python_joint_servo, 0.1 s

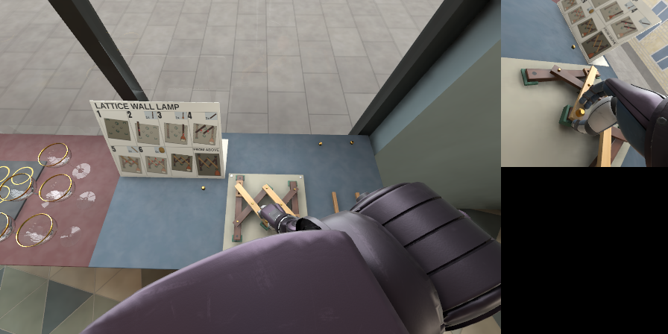R joints -15 50 -58 123 -26 -55 72, 222 -135 60, 0 0 -100, 98 20 0, 30, tips 12 19 104, 20 62 105, 6 60 105, -8 34 51, -18 33 48. Torso joints 847. Base. Head -22 63. Camera 108 -27 748, 42 -17 -89, -38 -92 0
arm.servo_j([-0.262, 0.871, -1.004, 2.142, -0.453, -0.959, 1.249])
arm.gripper.move(0.030)
arm.move_thumb(0.012, 0.019, 0.104)
arm.move_index(0.020, 0.062, 0.105)
arm.move_middle(0.006, 0.060, 0.105)
arm.move_ring(-0.008, 0.034, 0.051)
arm.move_little(-0.018, 0.033, 0.048)
torso.move(0.847)
base.move(0.000, 0.000, 0.000)
head.move(-0.390, 1.098)

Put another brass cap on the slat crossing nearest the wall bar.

arm.servo_j([-0.281, 0.895, -0.994, 2.200, -0.471, -0.983, 1.251])
arm.gripper.move(0.029)
arm.move_thumb(0.013, 0.019, 0.105)
arm.move_index(0.020, 0.061, 0.105)
arm.move_ring(-0.009, 0.034, 0.053)
arm.move_little(-0.017, 0.033, 0.050)
